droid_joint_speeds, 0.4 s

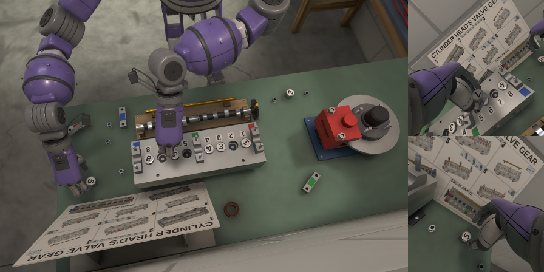R joints 65 50 -30 66 56 -59 -1, 610 -438 77, 0 0 -100, 100 0 0, 44, tips 15 18 124, 24 76 126, 6 76 125, -10 40 66. L joints 107 -10 -86 60 51 -75 64, 581 -179 178, -1 0 -100, -99 16 1, 22, tips 15 -28 124, 24 -65 125, 7 -64 125, -10 -42 56. Torso joints 470. Base. Camera 842 -148 868, -35 9 -93, 18 98 3

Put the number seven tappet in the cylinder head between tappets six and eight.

[0.00, 0.00, 0.00, 0.00, 0.00, 0.00, 0.00, 0.54, 0.000, 0.000, 0.000, 0.000, 0.000, 0.000, 0.000, 0.000, 0.000, 0.000, 0.000, 0.000, -0.14, -0.26, -0.14, -0.51, 0.00, 0.35, -0.18, 0.92, 0.000, 0.000, 0.000, 0.000, 0.000, 0.000, 0.000, 0.000, 0.000, 0.000, 0.000, 0.000, -0.001, 0.000, 0.000, 0.000]
